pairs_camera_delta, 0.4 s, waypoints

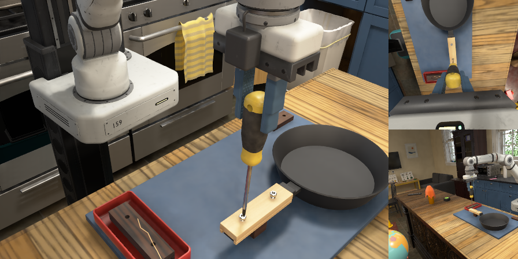R 75 -18 470, 0 82 58, 66 44 -62, 31. Camera 508, 0 -81 -58

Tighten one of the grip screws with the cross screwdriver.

position x=+0 y=+4 z=+3 rotation rx=-0.1 ry=+4.4 rz=+3.0 grip=-9
